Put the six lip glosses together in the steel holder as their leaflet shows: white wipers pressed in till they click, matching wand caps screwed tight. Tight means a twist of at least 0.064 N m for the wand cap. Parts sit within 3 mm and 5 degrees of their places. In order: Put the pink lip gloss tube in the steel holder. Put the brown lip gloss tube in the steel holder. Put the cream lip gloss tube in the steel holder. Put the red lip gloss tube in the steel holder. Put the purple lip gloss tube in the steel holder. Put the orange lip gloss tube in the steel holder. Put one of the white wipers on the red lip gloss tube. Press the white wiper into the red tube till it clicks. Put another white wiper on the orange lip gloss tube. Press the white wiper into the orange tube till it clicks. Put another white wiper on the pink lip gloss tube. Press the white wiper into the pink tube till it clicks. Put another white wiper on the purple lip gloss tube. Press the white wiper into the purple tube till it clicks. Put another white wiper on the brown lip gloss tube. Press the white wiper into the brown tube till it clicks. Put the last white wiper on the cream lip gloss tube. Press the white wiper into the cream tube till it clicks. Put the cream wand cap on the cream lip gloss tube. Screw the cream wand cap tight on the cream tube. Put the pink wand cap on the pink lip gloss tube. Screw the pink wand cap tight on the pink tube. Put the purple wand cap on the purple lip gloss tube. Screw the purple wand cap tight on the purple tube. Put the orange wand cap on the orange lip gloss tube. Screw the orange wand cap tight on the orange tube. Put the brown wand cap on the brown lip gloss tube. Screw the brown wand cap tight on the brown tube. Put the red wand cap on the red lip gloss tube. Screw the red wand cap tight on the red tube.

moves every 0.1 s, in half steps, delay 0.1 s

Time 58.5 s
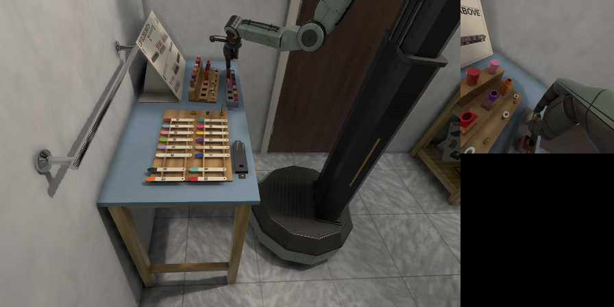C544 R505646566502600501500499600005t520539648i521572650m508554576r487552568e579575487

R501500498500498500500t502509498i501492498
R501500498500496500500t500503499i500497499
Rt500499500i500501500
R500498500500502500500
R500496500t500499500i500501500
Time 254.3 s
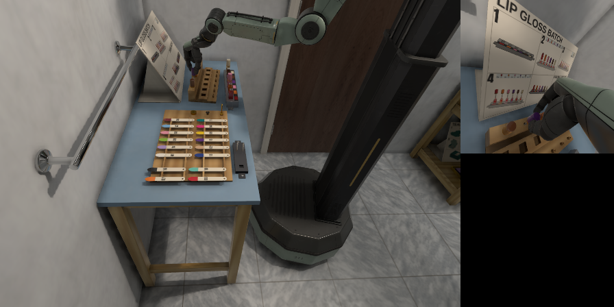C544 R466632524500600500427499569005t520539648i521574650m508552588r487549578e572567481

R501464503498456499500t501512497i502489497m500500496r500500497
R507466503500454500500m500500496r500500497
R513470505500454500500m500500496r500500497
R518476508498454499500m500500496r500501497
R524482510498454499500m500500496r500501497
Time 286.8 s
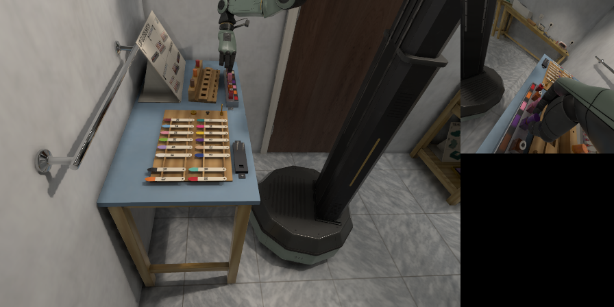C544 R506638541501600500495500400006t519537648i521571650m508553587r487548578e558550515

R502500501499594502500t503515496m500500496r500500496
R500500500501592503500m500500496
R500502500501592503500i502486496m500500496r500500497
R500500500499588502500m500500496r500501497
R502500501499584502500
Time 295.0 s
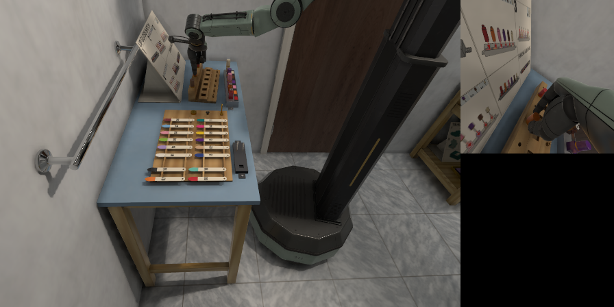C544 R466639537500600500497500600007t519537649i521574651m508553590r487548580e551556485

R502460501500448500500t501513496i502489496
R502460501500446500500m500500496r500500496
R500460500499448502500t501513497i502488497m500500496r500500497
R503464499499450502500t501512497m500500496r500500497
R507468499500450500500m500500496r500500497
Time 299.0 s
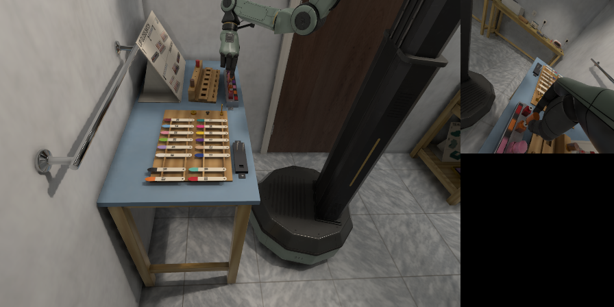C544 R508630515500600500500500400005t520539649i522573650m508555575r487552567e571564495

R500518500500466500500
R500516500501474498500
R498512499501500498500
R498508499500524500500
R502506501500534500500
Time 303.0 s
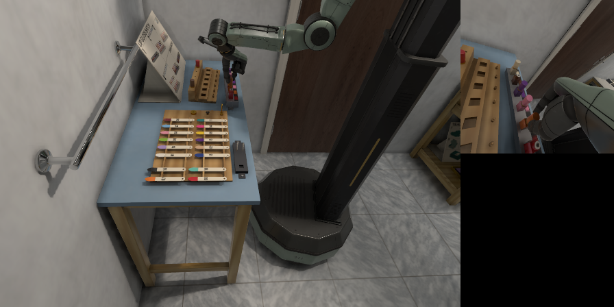C544 R509637516498600501569501572006t521539649i521572650m508554575r487552567e576568476

hold
hold
R500502500499500497500
Rt501509498i501492498
R500504500498496499500t500503499i500498499
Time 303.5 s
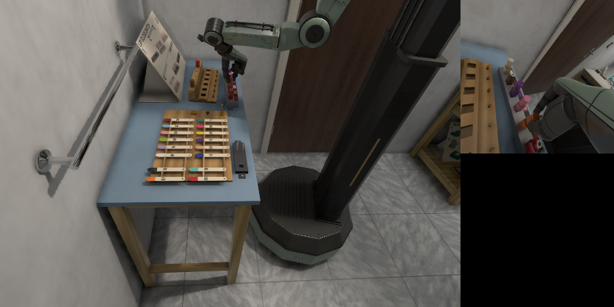C544 R509637516499600501574500568006t521538649i521572650m508554575r487552567e573567476

R500504500t500499500i500501500
R500502500501496498500
R498502499501486498500t500499500i500501500
R498502499500454500500
R500500500500424500500t500497500i499503500
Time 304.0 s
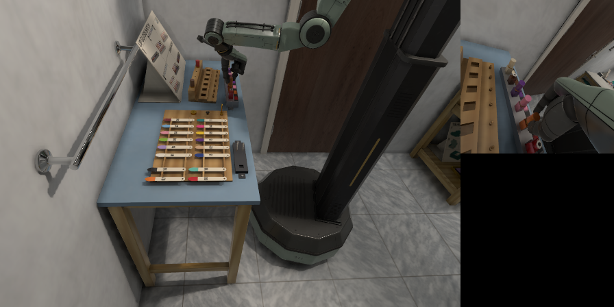C544 R509637516500600500569500572009t520537649i521574650m508554575r487552567e574568476

R504498502500414500500
R502498501502412501500m500500501r500500501
R500500500501416503500i500501500m500500502r500498506
R500500500501424503500t500501500i500501500m500500507r500497508
R500498500501428503500m500499506r500497508
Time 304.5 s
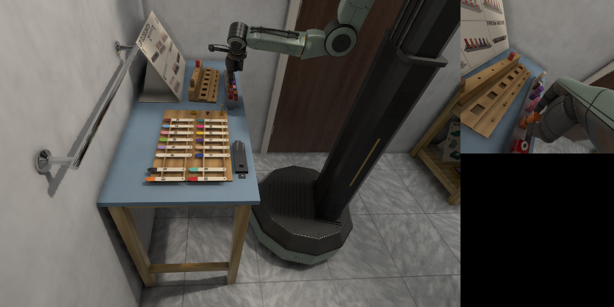C544 R509637516500600499499501600013t520534649i521577650m508554576r487551569e597572472

R500498500501436503500t499501500m499498509r500499506
R502498501501444503500r500500504
R502500501502448501500m500501504r500500503
R499500502500448500500m500500503
R499500502499450502500m500500503
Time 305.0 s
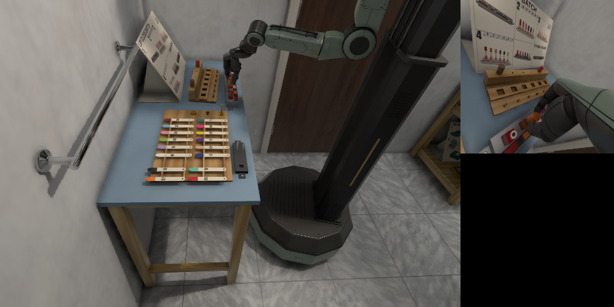C544 R509637516501600500443500582011t519535649i521578650m508552586r487548579e611572468

R500500500499454502500
R500500500499456502500
R500498500499456502500
R500500500500456500500
R499500502500454500500
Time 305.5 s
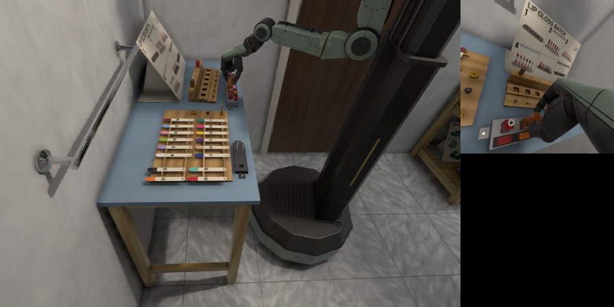C544 R508637516500600499413500549011t519535649i521578650m508552589r487548580e613571466

R499500502500454500500
R500500500500456500500
R500498500500452500500
R500500500500446500500
R500500500498442499500
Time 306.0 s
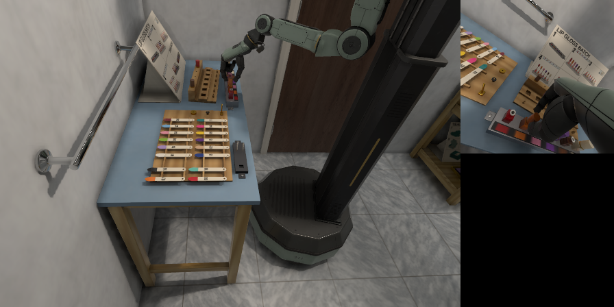C544 R508637516500600500400500506011t519535649i521578650m508552589r487548580e607572468

R500500500498440499500
R499500502500432500500
R500500500501424498500
R500500500499420497500
R500500500499412497500
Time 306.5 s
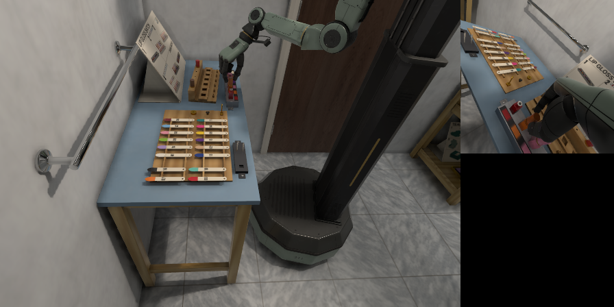C544 R508637516499600501416500446011t519535649i521578650m508552589r487548580e594571479

R500500500499406497500
R500500500500402496500
R501498498500402496500
R501498498500404496500
R501498498501422498500
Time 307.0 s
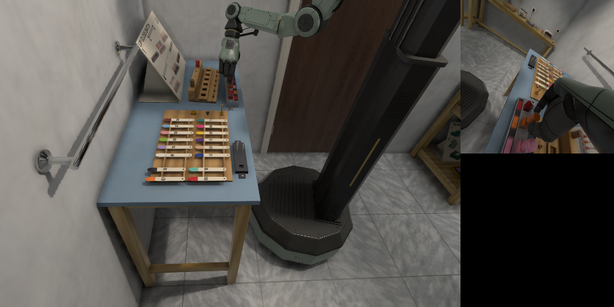C544 R508637516499600500490500400011t519535649i521578650m508552589r487548580e573564495

R501498498501458498500
R501498498
hold
hold
R500502500501502498500t500503500i500497500
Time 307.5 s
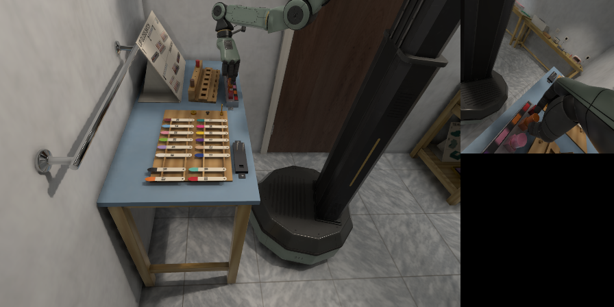C544 R508636515500600500527500404011t519535649i521578650m508552589r487548580e565561497

R500504500501504498500t500506500i500494500
R500502500500506500500
R500500500500512500500t500503499i500496499
R500502500500544500500t501507498i501493498m500500498r500500498
R501502503500578500500t501511496i502489496m500500496r500500496
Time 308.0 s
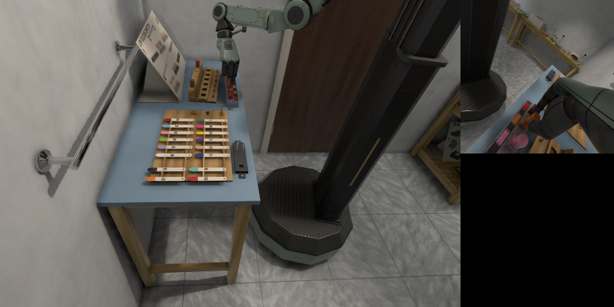C544 R508637516500600500521500402006t519538649i521574651m508552589r487548580e565561497

R501500503500594500500t502513496i502489496
R502500501499598502500m500500496r500500496
R500500500501598503500m500500496r500500497
R500500500501596503500m500500496r500500497
R500500500501588503500m500500496r500501497
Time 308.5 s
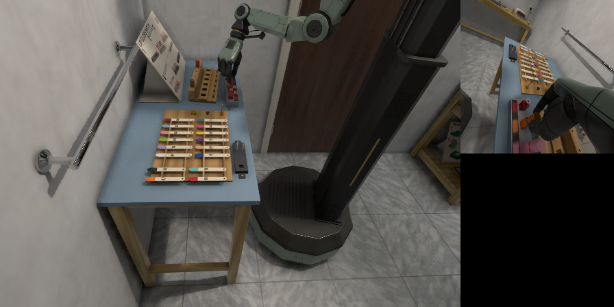C544 R508637516501600500440501420004t519540648i521573650m508553584r487548574e585569487

R502500501501582503500
R502498501501576503500m500500496r500501497
R502498501502568501500
R500500500502562501500m500501497r500501497
R500500500501558503500
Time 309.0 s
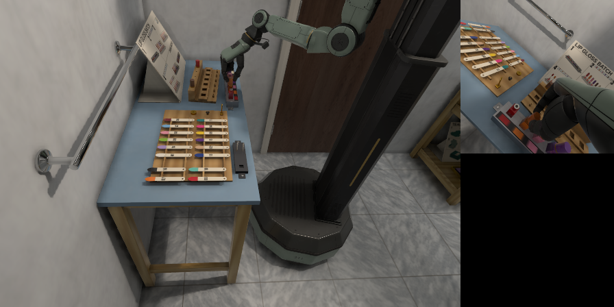C544 R508637516501600499401501483004t519540648i521573650m508553578r487550570e602572472

R500498500501552503500
R500498500502548501500m500500499r499502499
R500500500502546501500
R500500500502544501500
R500500500500544500500
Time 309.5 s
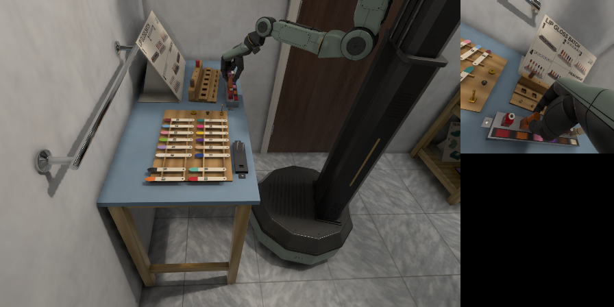C544 R508637516500600499406500533005t519540648i521573650m508554576r486552567e611572466

R500500500500544500500
R500500500501544498500
R500500500501544498500
R500500500502546501500
R500500500502548501500
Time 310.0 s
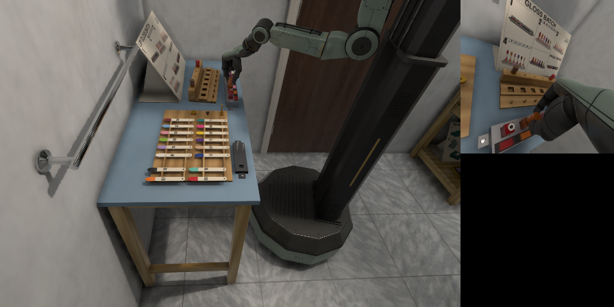C544 R509637516500600499428501569005t519540648i521573650m508554576r486552567e613571467

R501500498500550500500
R500500500500552500500
R498500499500556500500
R498500499498564499500
R500500500499570497500
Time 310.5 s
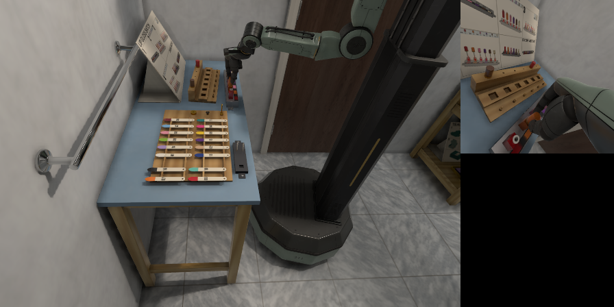C544 R509637516499600500470499595005t519540648i521573650m508554576r486552567e606572470

R500500500499576497500t503512497
R499500497498584499500
R499500497499588497500
R500500500497590497500
R500500500497580497500
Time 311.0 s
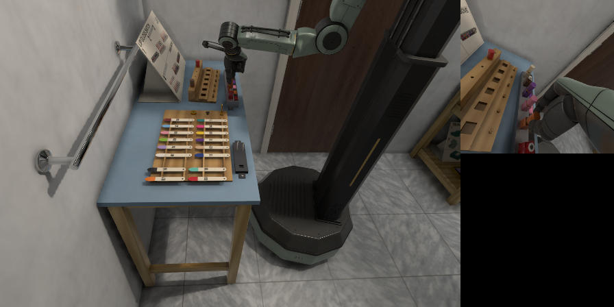C544 R509637516498600501544500590005t520540648i521573650m508554576r486552567e585570474

R500500500499544497500
hold
hold
R501498498498500499500
hold
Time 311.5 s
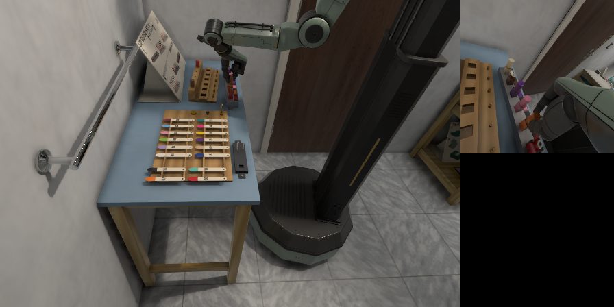C544 R509637516499600501573500568005t520540648i521573650m508554576r486552567e573567476

hold
hold
R500500500500498500500t502509498i501491498
R500500500500496500500t501503499i501497499
R500500500500496500500t500499500i500500499
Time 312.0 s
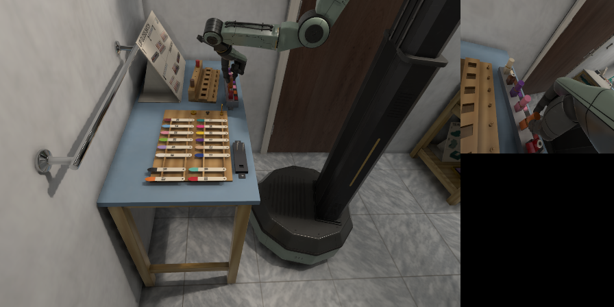C544 R509637516500600501573500568005t520540648i521573650m508554576r486552567e573567476

R500500500500490500500i500501500
R500500500500458500500t500499500
R501500503500426500500i500501500
R504500502500414500500t500498500i500501500
R503500499501412503500
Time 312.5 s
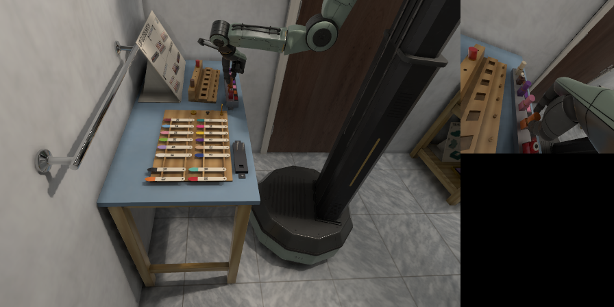C544 R508637516500600500548500588008t520538649i521576650m508554576r486552567e582570474

R500500500501416503500
R499500502501424503500t500499500m500499506r500498505
R500500500501428503500i499501500m500499505r501497508
R500500500501434503500t499499500m500499509r501497508
R500498500501444503500r500499506
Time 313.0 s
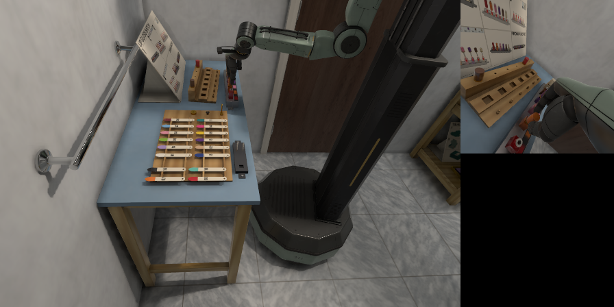C544 R509637516500600500473500596010t520536649i521577650m508553580r486550572e605572471

R500498500499448502500t500499500m500501505r500499505
R500500500499448502500t500499500m500500503
R500502500499450502500m500500503
R500500500499454502500
R500500500500456500500m500500502
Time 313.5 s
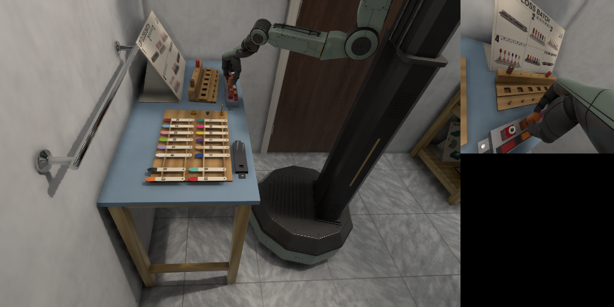C544 R508637516500600499429501570011t519535649i520578650m508552587r487548579e613571467

R500500500500456500500
R499500502499456502500
R499500502499456502500
R500500500500456500500
R500500500500456500500
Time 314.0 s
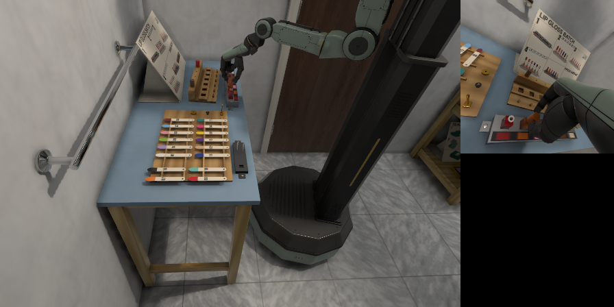C544 R508637516500600499406500534011t519535648i520578650m508552589r487548579e611572466

R499498502500454500500
R499500502500448500500
R500500500500442500500
R500500500498440499500
R500500500498434499500
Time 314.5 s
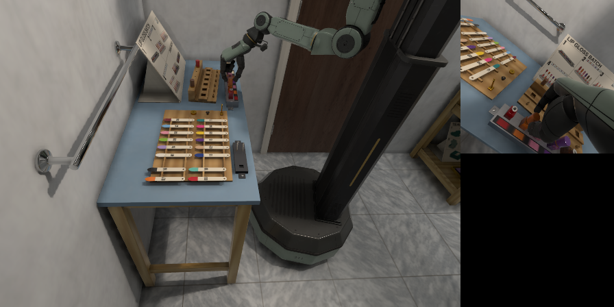C544 R508637516500600500401500486011t519535648i520578650m508552589r487548579e603572471

R500500500501426498500
R500500500501420498500
R500500500499414497500
R500500500499408497500
R498500499499404497500
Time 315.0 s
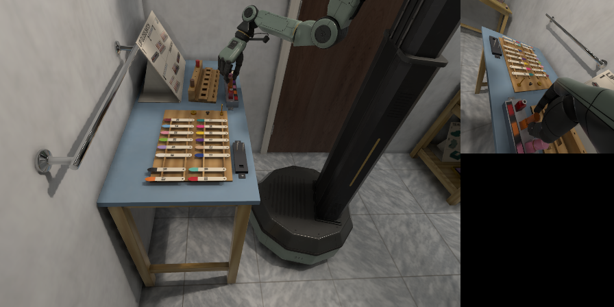C544 R508637516499600501436500423011t519535648i520578650m508552589r487548579e587570485

R500500500500402496500
R501498498500402496500
R501498498500414496500
R501498498501450498500
R501498498501484498500
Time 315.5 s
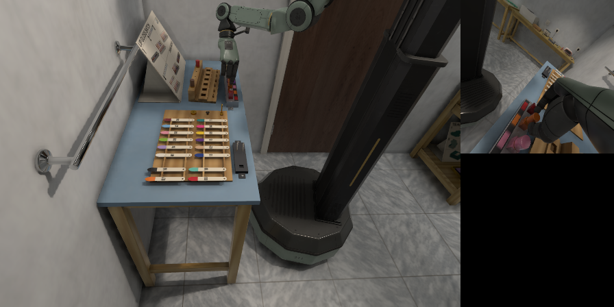C544 R508637516500600500520500402011t519535648i520578650m508552589r487548579e566561497

hold
hold
R499502502501504498500t500502500i500498500
Rt500505500i500495500
R500502500500506500500i501495500
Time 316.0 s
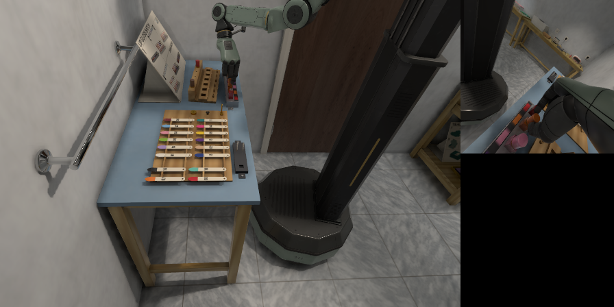C544 R508637516501600500526500403011t519535648i521577650m508552589r487548579e564560497

R500502500500514500500t500504500i501496500
R500500500500544500500t500502499i500497499
R500502500500578500500t501507498i501493498m500500498r500501498
R502502501500594500500t502511496i502489496m500499496r500500496
R502500501501598503500t502512497i502489497
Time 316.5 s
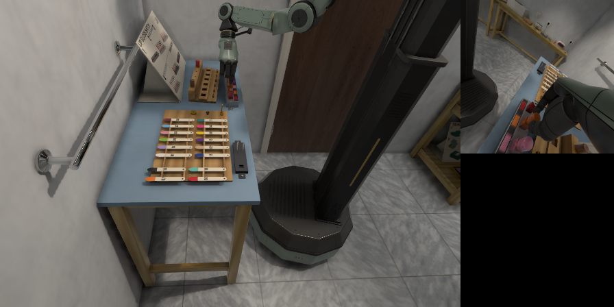C544 R508637516501600500492500400005t519538648i521573650m508552589r487548579e571564496

R502500501501596503500t502512497i502488497m500500496r500500497
R500500500501594503500m500500496r500500497
R500500500501590503500i501488496m500500496r500500497
R502500501502584501500i501489496m500500496r500501497
R502500501502576501500m500500496r500501497
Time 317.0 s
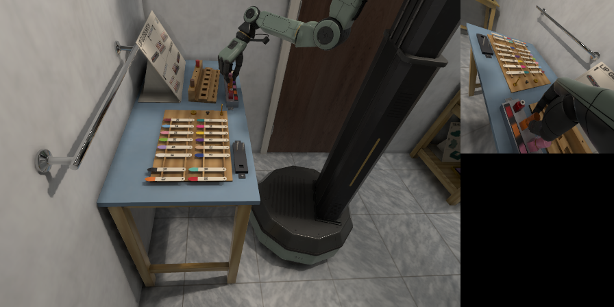C544 R508637516501600499417500445004t519539648i522572650m508552582r487548573e593571480

R500500500501566503500
R500500500501560503500m500501497r500501497
R502500501502556501500
R500500500502552501500
R500500500502548501500m500501498r500501498
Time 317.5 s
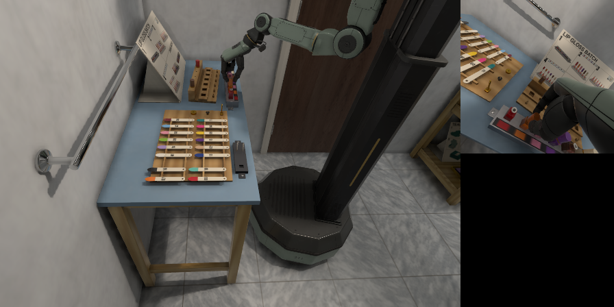C544 R508637516501600499400501505005t519539648i521572650m509553577r487550569e606572468

R500500500502544501500
R500500500502544501500
R500500500500544500500
R501500498500544500500
R500500500502544501500
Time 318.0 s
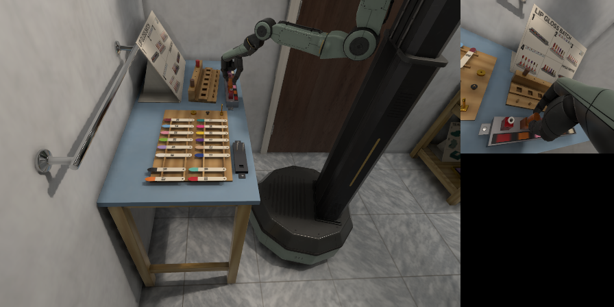C544 R508637516500600499412501548005t519539648i521572650m509554575r487551567e612571466

R500500500502544501500
R500500500500546500500
R500500500500548500500
R500500500500550500500
R500500500500552500500
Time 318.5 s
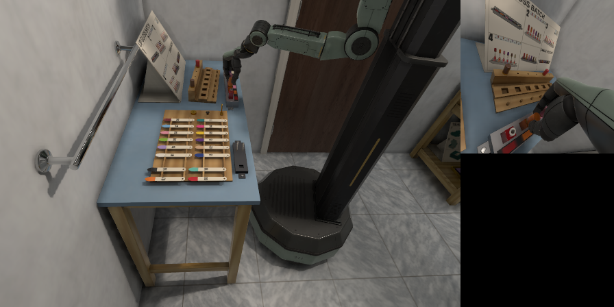C544 R508638516499600500441500581005t519539648i521572650m509554575r487551567e612572468

R500500500501554498500
R501500498499562497500t503512497r500501500
R499500497498570499500
R498500499498576499500
R500502500499584497500
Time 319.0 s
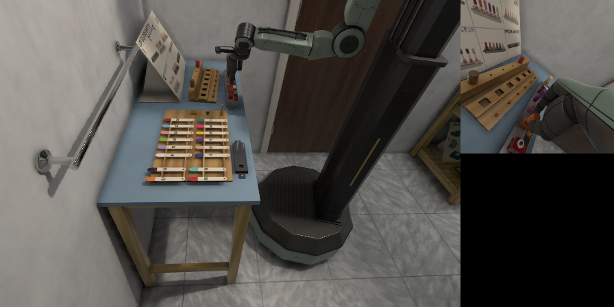C544 R509637516499600500495500600005t520539648i521572650m509554575r487552567e600572471

R500502500499588497500
R499500497499590497500
R501500498497582497500
R500500500497548497500
hold
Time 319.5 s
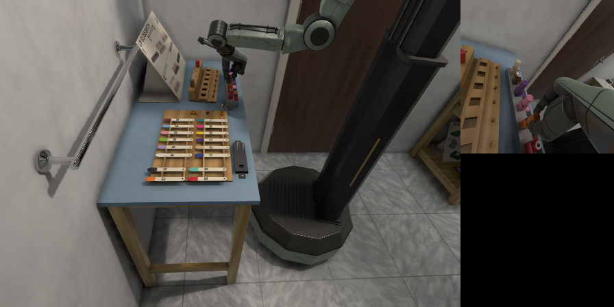C544 R509638516499600501569500572005t520539648i521572650m509554575r487552567e575568476

R502498501498502499500
hold
hold
R498502499500498500500t502510497i501492497
R498502499500496500500t501504499i501497499
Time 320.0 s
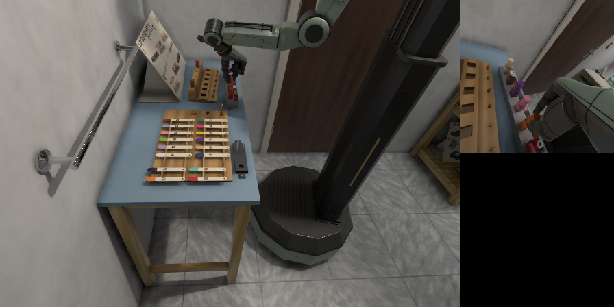C544 R509637516500600501574500568005t520539648i521572650m509554575r487552567e573567476

R501500498500494500500t500499500i501500500
R502498501500488500500i500500501
R502500501500458500500t500499500i499500500
R500500500500428500500t500499500i499500500
R502500501500414500500t500498500i500502499
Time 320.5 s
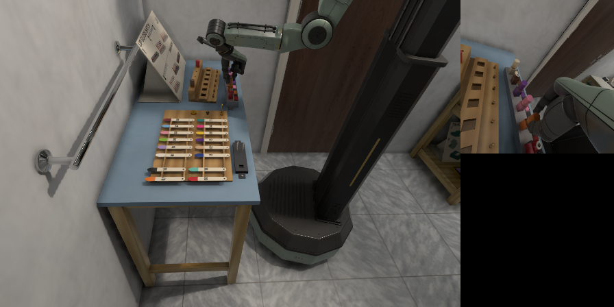C544 R509638516500600500561500579008t520537649i521574651m509554575r487552567e578569475

R502500501499412502500t500498500
R500500500501418503500
R500500500501424503500t500499500m500499505r500498504
R500500500501428503500i500501500m500499507r500497507
R500500500501434503500m500499507r500497509
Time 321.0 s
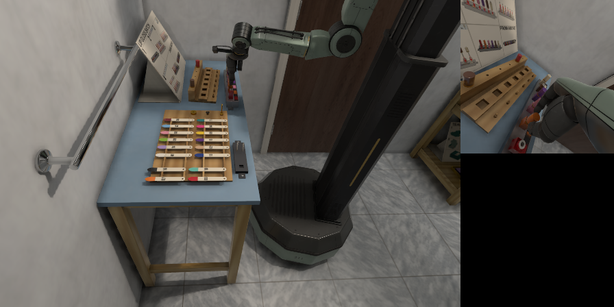C544 R509638516501600499487501599011t520535649i521576650m509553576r487552568e601572471

R500498500501442503500i499501500r500498507
R499498502501448503500m499500503r500500505
R499500502499450502500m499500503r500500503
R500502500499452502500r500500502
R500500500499454502500m500500503
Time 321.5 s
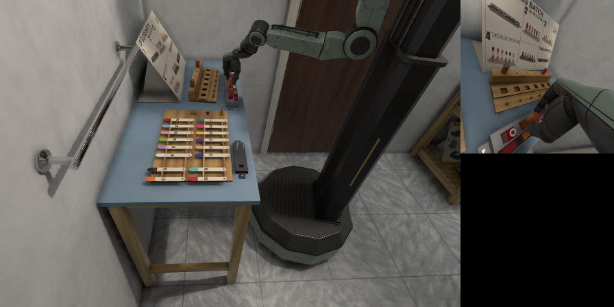C544 R508638516501600499436501577011t520535649i521578650m508552584r487549579e612572468

R502500501500454500500m500500503
R500500500499456502500
R500500500499456502500m500501503
R499498502502456501500
R499500502500456500500
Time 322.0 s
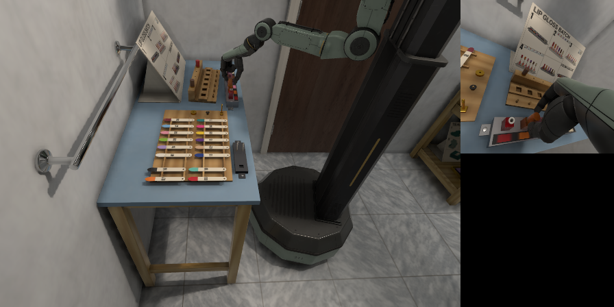C544 R508638516500600499409500542011t520535649i520578650m508552588r487548579e612571466

R500500500500456500500
R498500499500454500500
R500500500498448499500
R500500500498442499500
R499500502500440500500
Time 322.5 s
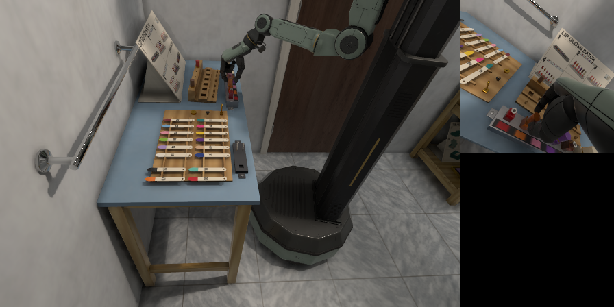C544 R508637516500600500400500498011t520535649i520578650m508553590r487548579e606572469

R499500502500434500500
R500500500499426497500
R500500500499420497500
R500500500499414497500
R500500500499408497500
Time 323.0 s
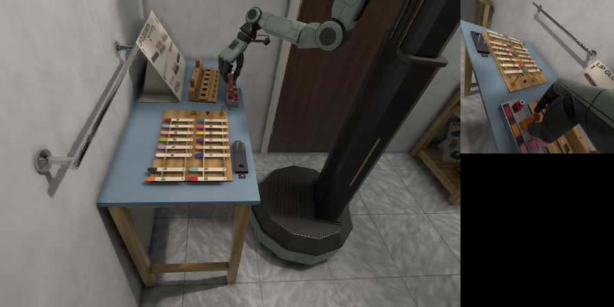C544 R508637516499600500423500436011t520535649i520578650m508553590r487548579e591571482

R501500498499402497500
R501498498500402496500
R500498500502404496500
R500498500501414498500
R501498498499450497500
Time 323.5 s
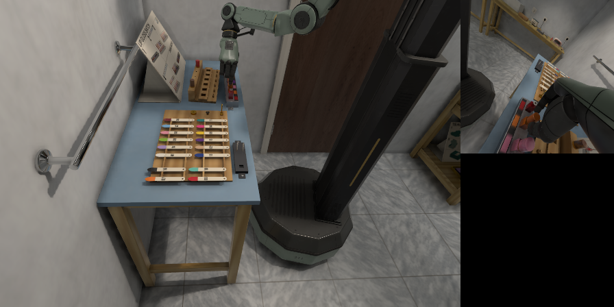C544 R508637516499600500504500400011t520535649i520578650m508553590r487548579e570563496

hold
R503500499502498496500
hold
hold
R498502499500502500500t500502500
